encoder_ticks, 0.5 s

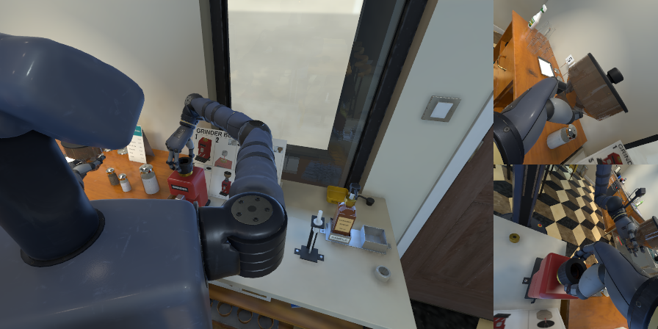R joints 87 19 -86 51 123 -96 -97, 581 -98 242, 0 1 -100, -66 75 1, 52, tips 15 13 124, 24 80 125, 6 80 125, -10 43 56, -22 42 51. L joints 16 39 -30 124 -19 -48 147, 589 172 303, 75 -66 -4, -66 -75 4, 18, tips 18 -38 124, 24 -80 129, 3 -63 127, -13 -113 120, -31 -111 98. Torso joints 709. Base. Camera -161 -162 763, 78 -18 -59, -23 -97 0
3037,2264,1073,2630,3443,953,943,52,15,13,124,24,80,125,6,80,125,-10,43,56,-22,42,51,2229,2487,1709,3457,1836,1500,3722,18,18,-38,124,24,-80,129,3,-63,127,-13,-113,120,-31,-111,98,709,0,0,2048

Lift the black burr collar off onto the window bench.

3065,2316,1082,2743,3464,981,1041,37,17,51,114,22,60,122,6,61,120,-11,42,56,-21,41,51,2226,2486,1709,3456,1830,1503,3723,3,21,-57,118,22,-69,128,3,-59,126,-14,-113,120,-31,-112,97,712,0,0,2048
